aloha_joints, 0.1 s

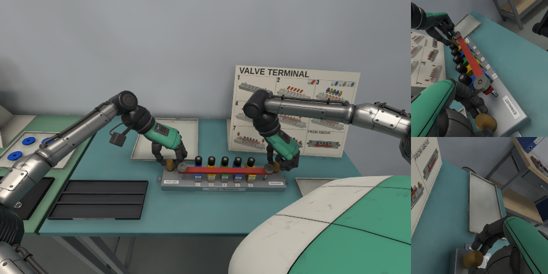R joints 140 9 -122 79 122 -111 169, 513 -88 66, -1 0 -100, -41 -91 0, 21, tips 13 29 125, 24 66 125, 6 65 125, -10 43 56, -22 42 51. L joints 132 65 -110 94 135 -78 -68, 511 247 62, -1 0 -100, 4 100 0, 21, tips 17 -28 124, 24 -64 125, 6 -65 124, -10 -43 56, -22 -42 51. Torso joints 130. Base. Camera 121 160 535, 73 -3 -68, -1 -100 4
[2.306, 1.137, -1.925, 1.641, 2.357, -1.359, -1.186, 0.22, 0.017, -0.028, 0.124, 0.024, -0.064, 0.125, 0.006, -0.065, 0.124, -0.010, -0.043, 0.056, -0.022, -0.042, 0.051, 2.438, 0.149, -2.126, 1.382, 2.137, -1.944, 2.954, 0.22, 0.013, 0.029, 0.125, 0.024, 0.066, 0.125, 0.006, 0.065, 0.125, -0.010, 0.043, 0.056, -0.022, 0.042, 0.051, 0.130, 0.000, 0.000, 0.000]

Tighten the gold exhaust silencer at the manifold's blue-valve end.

[2.304, 1.135, -1.925, 1.640, 2.358, -1.358, -1.185, 0.27, 0.016, -0.025, 0.124, 0.024, -0.068, 0.125, 0.006, -0.069, 0.124, -0.010, -0.043, 0.056, -0.021, -0.041, 0.051, 2.435, 0.150, -2.123, 1.377, 2.142, -1.947, 2.948, 0.28, 0.014, 0.026, 0.124, 0.024, 0.070, 0.125, 0.006, 0.069, 0.125, -0.010, 0.043, 0.056, -0.022, 0.042, 0.051, 0.130, 0.000, 0.000, 0.000]
